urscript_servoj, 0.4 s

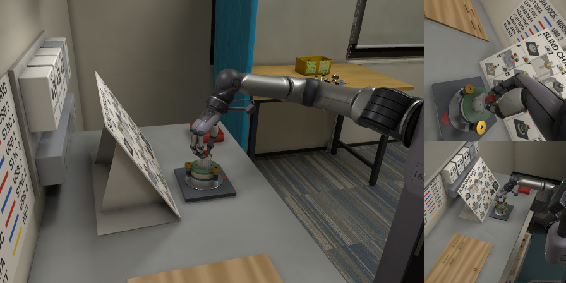R joints 120 107 71 103 -87 -67 -15, 402 -447 101, 0 1 -100, 98 19 0, 10, tips 12 27 104, 18 49 105, 3 50 105, -8 34 51. Torso joints 662. Base. Camera 872 263 546, -51 -74 -43, -83 56 4
servoj([2.1026, 1.8714, 1.2471, 1.8033, -1.5121, -1.1627, -0.2609])
rq_move(222)
set_thumb([0.012, 0.027, 0.104])
set_index([0.018, 0.049, 0.105])
set_middle([0.003, 0.050, 0.105])
set_ring([-0.008, 0.034, 0.051])
set_torso([0.662])
set_base([0.000, 0.000, 0.0000])

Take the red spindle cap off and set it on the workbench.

servoj([2.1095, 1.8650, 1.2672, 1.8018, -1.5116, -1.1876, -0.2519])
rq_move(255)
set_thumb([0.018, 0.061, 0.085])
set_index([0.017, 0.030, 0.097])
set_middle([0.004, 0.034, 0.096])
set_ring([-0.008, 0.035, 0.048])
set_base([0.000, 0.000, 0.0004])
